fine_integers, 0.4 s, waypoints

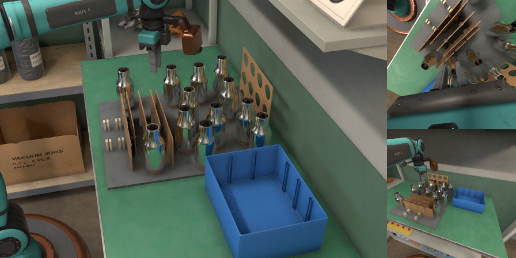R 579 105 291, 0 1 -100, 53 85 0, 20. Base. Camera 389 -1082 937, 20 78 -59, 97 -25 0
57909,10509,29075,-8692,-30164,-79,2036,0,0,0

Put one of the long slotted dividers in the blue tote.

58697,5441,23629,-16423,-26765,-25,2036,-6,3,0
